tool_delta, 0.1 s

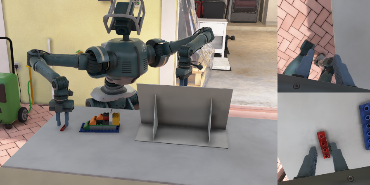R -369 710 1565, 0 100 0, 99 0 -11, 29. L 249 608 1811, -1 100 0, -51 0 -86, 40. Base. Camera 737, 0 33 94, 100 -1 0

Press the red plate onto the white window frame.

R501501507500500500500 L500500500 B500500500
